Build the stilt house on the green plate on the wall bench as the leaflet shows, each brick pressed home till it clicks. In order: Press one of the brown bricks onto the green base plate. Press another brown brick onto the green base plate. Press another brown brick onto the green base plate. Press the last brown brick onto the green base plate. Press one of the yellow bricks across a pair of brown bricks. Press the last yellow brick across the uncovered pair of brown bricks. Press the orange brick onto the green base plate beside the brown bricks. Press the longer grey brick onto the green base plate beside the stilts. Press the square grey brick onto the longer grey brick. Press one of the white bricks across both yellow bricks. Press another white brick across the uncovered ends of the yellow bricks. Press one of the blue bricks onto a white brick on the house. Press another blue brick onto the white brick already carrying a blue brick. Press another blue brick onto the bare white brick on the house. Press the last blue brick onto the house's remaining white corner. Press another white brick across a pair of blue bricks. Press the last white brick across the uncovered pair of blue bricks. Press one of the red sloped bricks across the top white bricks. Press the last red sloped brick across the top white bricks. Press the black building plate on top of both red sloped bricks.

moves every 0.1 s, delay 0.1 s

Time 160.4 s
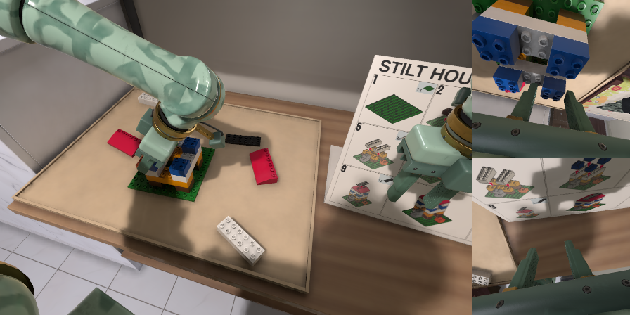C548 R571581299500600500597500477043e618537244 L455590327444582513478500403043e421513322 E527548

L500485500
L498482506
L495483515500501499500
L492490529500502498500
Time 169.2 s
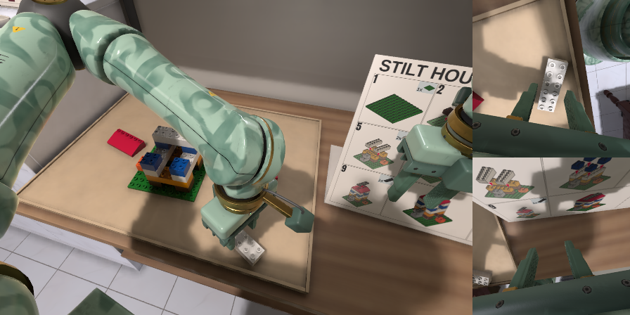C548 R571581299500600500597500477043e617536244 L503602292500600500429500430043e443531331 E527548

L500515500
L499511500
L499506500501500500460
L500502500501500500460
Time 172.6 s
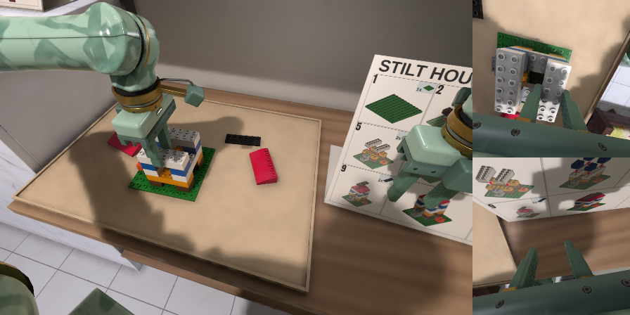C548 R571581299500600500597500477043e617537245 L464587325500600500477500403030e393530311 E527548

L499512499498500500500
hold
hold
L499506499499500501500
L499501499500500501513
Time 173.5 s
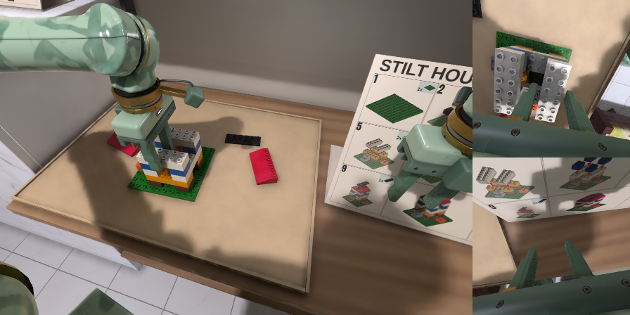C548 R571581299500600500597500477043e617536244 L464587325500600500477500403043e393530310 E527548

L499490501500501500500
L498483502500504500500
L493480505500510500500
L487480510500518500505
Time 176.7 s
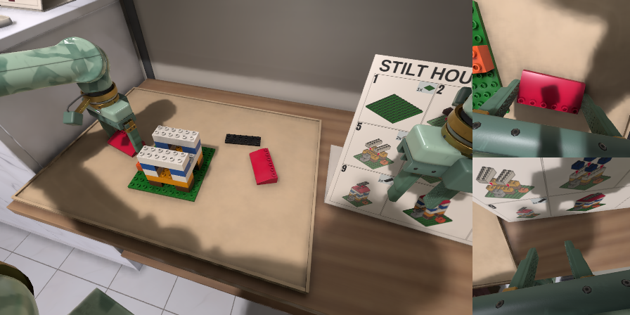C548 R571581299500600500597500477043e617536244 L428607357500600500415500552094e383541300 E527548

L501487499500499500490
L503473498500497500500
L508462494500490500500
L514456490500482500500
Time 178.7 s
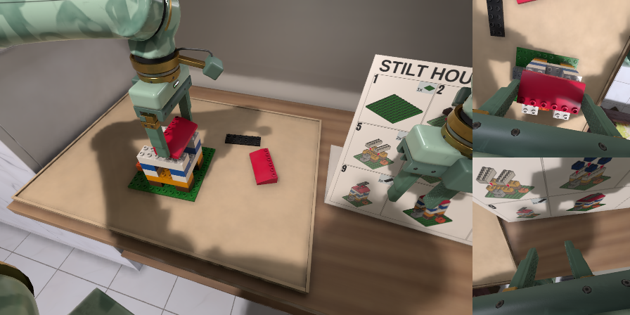C548 R571581299500600500597500477043e617536244 L472578331500600500475500403094e401525316 E527548

hold
L500502500
L499504501500499501500
L499504500
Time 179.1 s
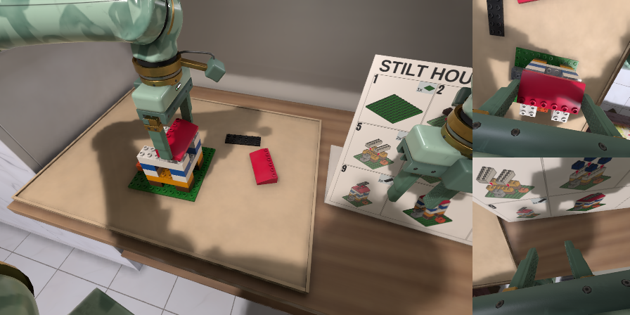C548 R571581299500600500597500477043e617536244 L472579331499600500477500403094e401526316 E527548

L500504500501500500500
L500505499
L499505499500500500500
L499507499499500500500
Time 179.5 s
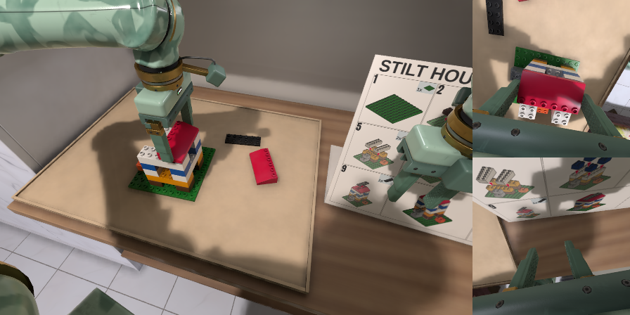C548 R571581299500600500597500477043e617537245 L472581332499600501477501403094e401526316 E527548

L499509499
L499512499
L499514499498500501500
L499513499
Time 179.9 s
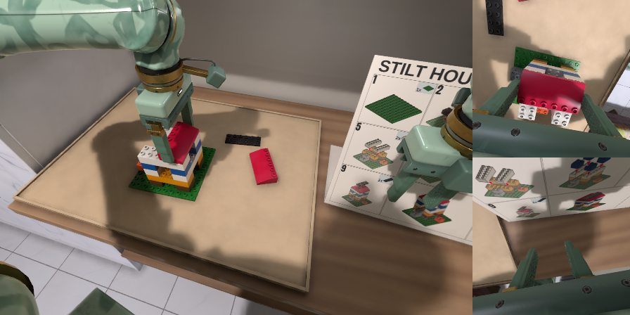C548 R571581300500600500597500477043e617537245 L472582332499600501477501403094e401527317 E527548

hold
hold
L499506499499500500500
L499501499500500500513
L499499499
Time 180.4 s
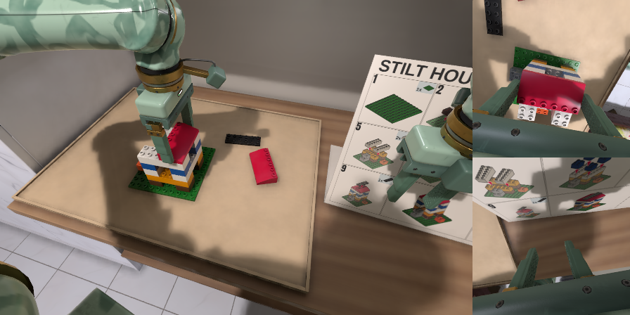C548 R571581299500600500597500477043e617536244 L472582331499600500477500403107e401527316 E527548

hold
hold
L500498500
L502488500
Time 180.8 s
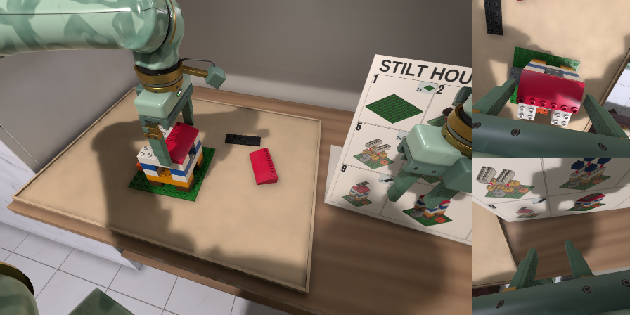C548 R571581299500600500597500477043e617536244 L472582331499600500477500403107e401527316 E527548

L505478500500499500500
L515479501500496500500
L527488503500493500500
L541502505500490500500
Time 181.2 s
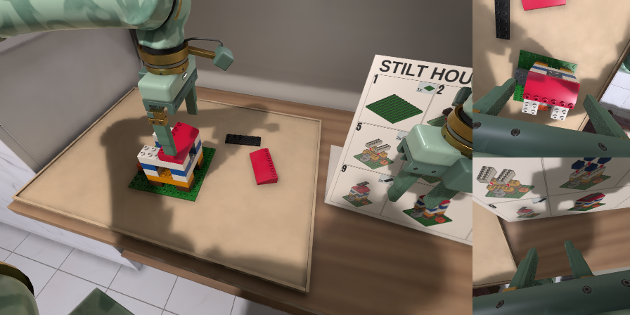C548 R571581299500600500597500477043e618536244 L479574332499600500483500401107e408521319 E527548

L550516506500488500500
L554527507500487499500
L554533507500487499500
L551537506500488499500
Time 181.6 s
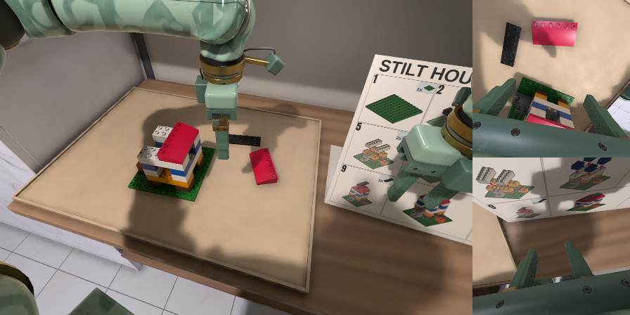C548 R571581299500600500597500477043e617536244 L498582335499600500499500400107e424521326 E527548

L546537505501489499500
L533533504501492498500
L520527502501495498500
L509516501
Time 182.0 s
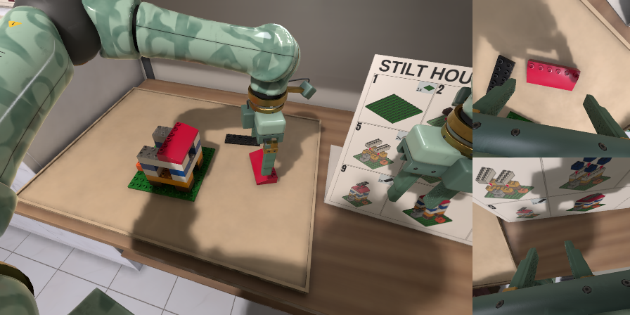C548 R571581299500600500597500477043e617536244 L516599337499600500514500401107e445529331 E527548

hold
hold
L499499500500500500500
hold
hold
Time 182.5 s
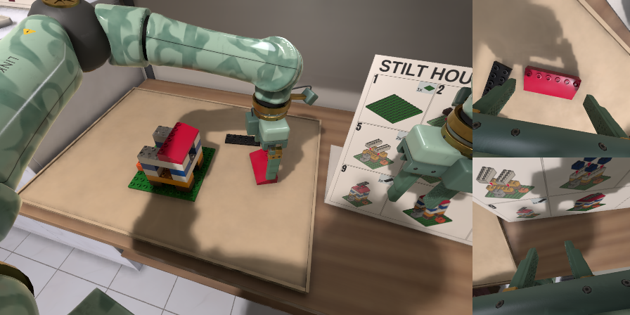C548 R571581299500600500597500477043e617536244 L517600337500600500515500401107e446530331 E527548

L499505499
L499511499
L499515500
L500516500
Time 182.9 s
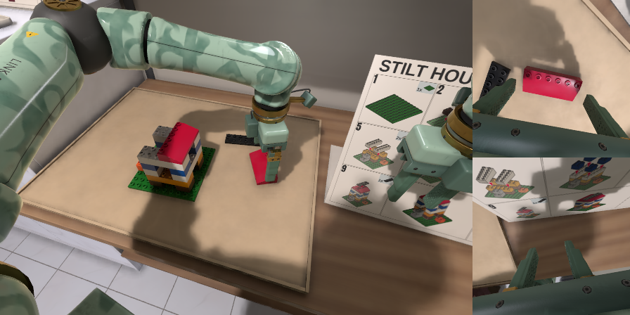C548 R571581299500600500597500477043e617536244 L517603337500600500515500401107e446533331 E527548

L500511499
L499506499500500500460e501500500
L499502499500500500460
L500500500500500500460
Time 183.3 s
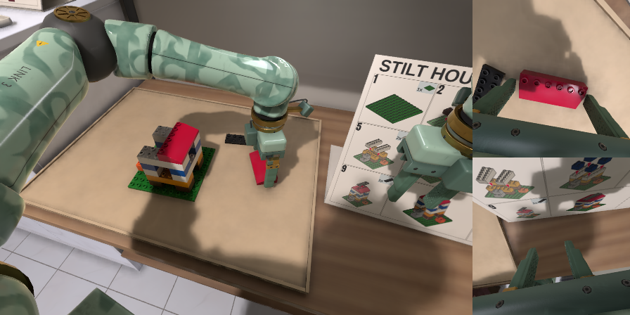C548 R571581299500600500597500477043e617536244 L516608337500600500515500401105e447534331 E527548

L500500500500500500490
L500497499500500500490
L498487499500500500490
L495474499500501500500
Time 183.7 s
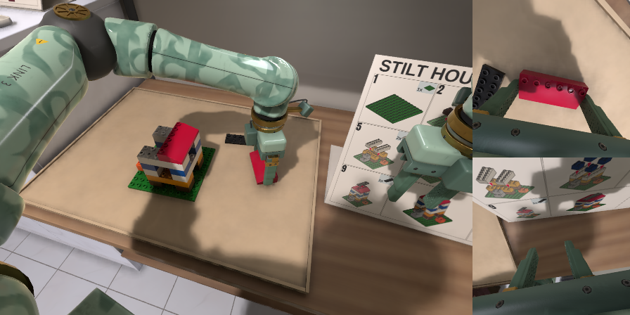C548 R571581299500600500597500477043e617536244 L516607337500600500515500401094e447534331 E527548

L486463499500503500500
L475457498500505500500
L463454498500507500500
L454453497500508500500
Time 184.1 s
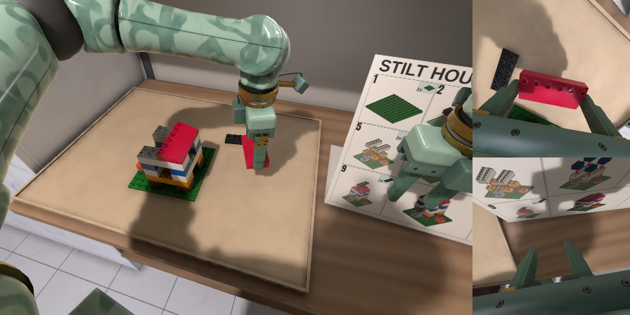C548 R571581299500600500597500477043e617536244 L509590337500600500509500400094e439526330 E527548

L450456497499509501500
L449462497499510501500
L449473497500510501500
L448483497500510501500
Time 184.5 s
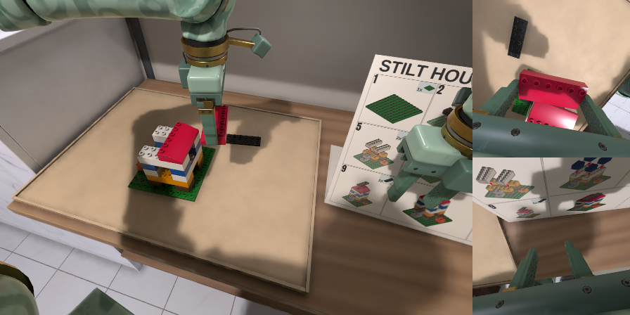C548 R571581299500600500597500477043e617536244 L484572336501600501493501400094e413519321 E527548

L449494497499509501500
L451502497499509501500
L459510497500508501500
L468515498500506501500
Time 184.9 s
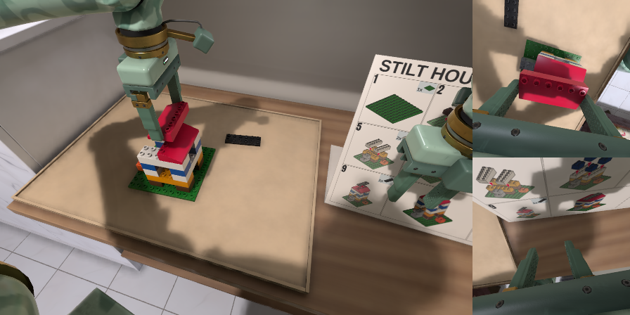C548 R571581299500600500597500477043e618536244 L464572334501600500480500402094e396526312 E527548

L481517499500503501500
L492517499
L498510499
L499503499
